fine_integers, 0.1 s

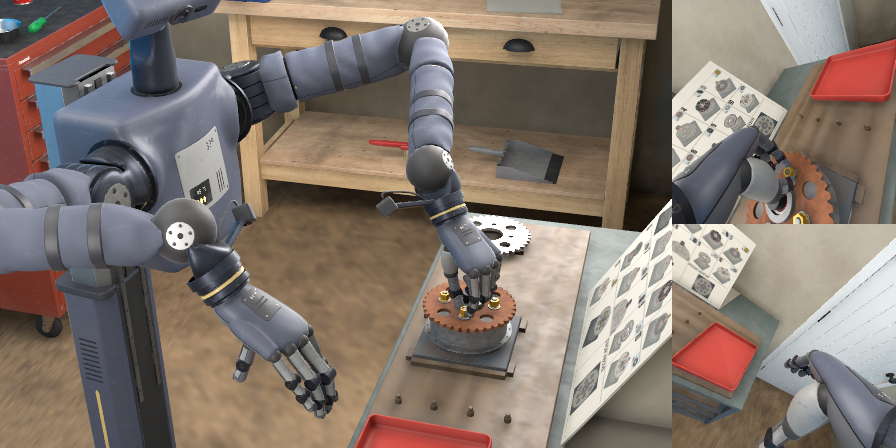R 468 -396 1106, 0 0 -100, 100 0 0, 96, tips 15 -12 123, 21 106 124, 4 106 125, -13 107 122, -28 104 102. L 552 40 970, 0 0 -100, -87 49 0, 3, tips 15 -34 125, 16 -60 126, 6 -44 74, -9 -40 66, -21 -39 59. Base. Camera 939 -1207 1826, -38 79 -48, 91 42 -4
46841,-39567,110572,-22198,-22218,3,9600,1493,-1203,12306,2112,10564,12424,394,10632,12532,-1255,10668,12163,-2816,10435,10223,55189,4000,96997,15825,-27129,31,299,1460,-3372,12471,1613,-5980,12581,630,-4363,7414,-943,-3963,6596,-2148,-3865,5937,0,0,0

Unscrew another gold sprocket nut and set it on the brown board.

46865,-39599,110571,-22197,-22208,-2,9600,1492,-1200,12307,2112,10562,12425,393,10631,12533,-1256,10666,12164,-2816,10434,10224,55187,4001,96983,20170,-24032,-154,0,1560,-4172,12171,1713,-5280,12281,630,-4363,7214,-1043,-4063,6396,-2122,-3933,5901,2,-4,0
